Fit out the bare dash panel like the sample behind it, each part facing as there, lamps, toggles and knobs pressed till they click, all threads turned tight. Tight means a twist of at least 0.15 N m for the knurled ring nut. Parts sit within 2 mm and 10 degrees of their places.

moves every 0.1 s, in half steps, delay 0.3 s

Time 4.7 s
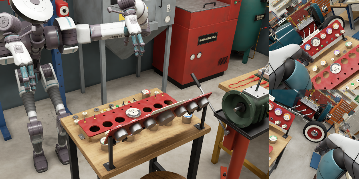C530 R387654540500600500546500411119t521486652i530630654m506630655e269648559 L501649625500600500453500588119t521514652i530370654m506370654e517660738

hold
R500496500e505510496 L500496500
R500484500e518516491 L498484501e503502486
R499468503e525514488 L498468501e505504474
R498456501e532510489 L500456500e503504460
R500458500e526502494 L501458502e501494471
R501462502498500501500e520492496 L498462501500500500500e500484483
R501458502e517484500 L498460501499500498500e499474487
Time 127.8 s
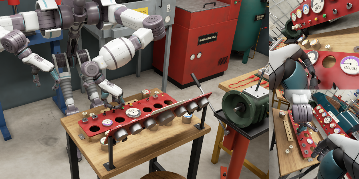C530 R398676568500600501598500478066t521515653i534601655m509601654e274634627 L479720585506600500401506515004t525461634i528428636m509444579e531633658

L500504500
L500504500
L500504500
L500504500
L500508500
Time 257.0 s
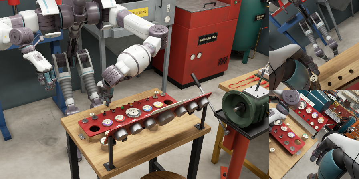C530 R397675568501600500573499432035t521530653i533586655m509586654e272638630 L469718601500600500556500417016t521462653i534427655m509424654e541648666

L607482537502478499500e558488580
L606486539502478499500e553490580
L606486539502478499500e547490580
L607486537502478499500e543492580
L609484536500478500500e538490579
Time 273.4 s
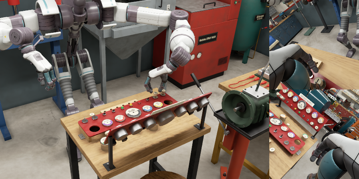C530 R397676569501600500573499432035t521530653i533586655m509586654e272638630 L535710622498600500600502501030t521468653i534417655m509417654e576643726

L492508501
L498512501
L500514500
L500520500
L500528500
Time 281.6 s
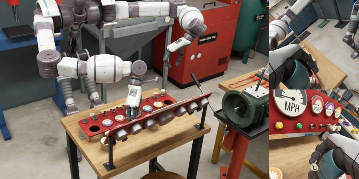C530 R502716559500600499468499405017t521538653i534576655m509575654e398659591 L562685654499600499595501531030t521468653i534417655m509417654e579636768

R397486522501486502500e388488489
R395492523501486502500e386494496
R397496522503486501500e387494502
R405498521503488501500e397496507
R415504519503490501500e407496509
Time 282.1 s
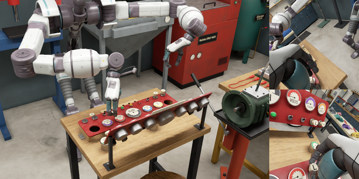C530 R474710565500600498481499402016t521539653i534576655m508575654e364656586 L562685654499600499595501531030t521468653i534417655m509417654e579636768

R435510515503492501500
R457512511503494501500t500510497i499494498m500495498
R479510506t501512497i499493498m500494498
Rt500508498i499495498m500496498
hold
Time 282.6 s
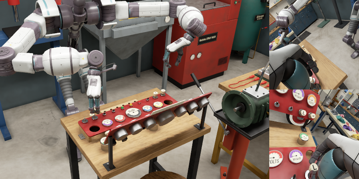C530 R455711570500600500489500401016t521538653i534576655m508575654e342655588 L562685654499600499595501531030t521468653i534417655m509417654e579636768

hold
R499502498500502500500
R499506498499504496500
R499510498
R499510498499502498500
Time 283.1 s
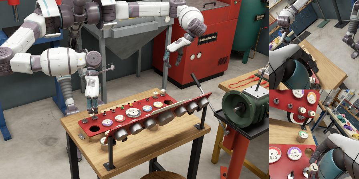C530 R454711570500600500489500401017t521538653i533576654m508575654e341656588 L562685654500600499595501531030t521468653i534417655m509417654e579636768

R499510498
R500510500
R500510500
R500510500
R500510500
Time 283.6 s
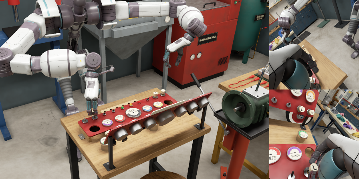C530 R454714569502600499487500401017t521538653i533576654m508575654e341657589 L562685654500600499595501531030t521468653i534417655m509417654e579636768

R500512500
R500508500
hold
R500500500499500498500
hold
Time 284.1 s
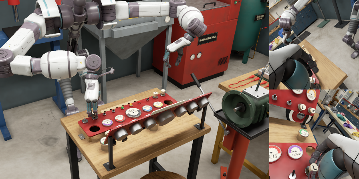C530 R454716570502600499487500401017t521538653i533576654m508575654e341659589 L562685654500600499595501531030t521468653i534417655m509417654e579636768

hold
Rt500505499i500498499m500498499
Rt500499500i500499500m500499500
Ri500501500m500501500
hold
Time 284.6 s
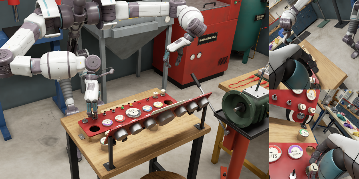C530 R454716570502600499487499401017t521538653i533576654m508575654e341659589 L562685654500600499595501531030t521468653i534417655m509417654e579636768

Rt500500499i500501500m500501500
Rt500499500i500502500m500502500
Rt500495500i500505500m500506500
Rt501496500i500505500m500506500
Rt501498500
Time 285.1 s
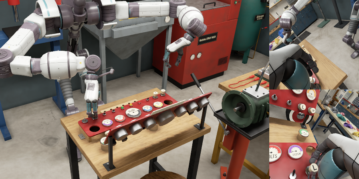C530 R454716569502600499487499401021t521536653i534578654m508577654e341659589 L562685654500600499595501531030t521468653i534417655m509417654e579636768

hold
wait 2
R500492500
R500482500
R499476498
R499476496e501482497
